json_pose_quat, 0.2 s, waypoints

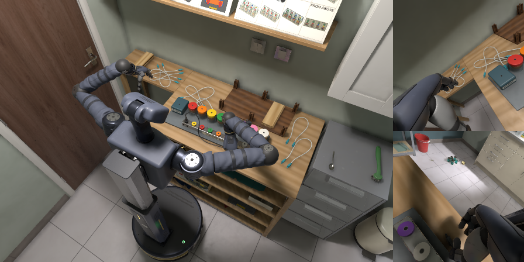R 386 -310 933, 27 -12 -95, -90 -39 -21, 10, tips 17 29 106, 18 65 108, 7 43 74, -10 40 66, -21 39 59. L 420 308 1149, 0 0 -100, -100 0 0, 96, tips 15 12 123, 21 -106 124, 4 -106 125, -13 -107 122, -28 -104 102. Base. Camera -376 -529 2204, 49 31 -81, 50 -87 -3
{"right": {"position": [0.386, -0.310, 0.933], "rotation": [0.026, -0.820, 0.552, -0.148], "gripper": 0.010, "thumb": [0.017, 0.029, 0.106], "index": [0.018, 0.065, 0.108], "middle": [0.007, 0.043, 0.074], "ring": [-0.010, 0.040, 0.066], "little": [-0.021, 0.039, 0.059]}, "left": {"position": [0.420, 0.308, 1.149], "rotation": [0.000, 0.707, -0.707, 0.000], "gripper": 0.096, "thumb": [0.015, 0.012, 0.123], "index": [0.021, -0.106, 0.124], "middle": [0.004, -0.106, 0.125], "ring": [-0.013, -0.107, 0.122], "little": [-0.028, -0.104, 0.102]}, "base": [0.000, 0.000, 0.000]}

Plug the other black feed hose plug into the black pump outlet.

{"right": {"position": [0.394, -0.313, 0.910], "rotation": [0.031, -0.822, 0.549, -0.146], "gripper": 0.011, "index": [0.017, 0.065, 0.108]}}
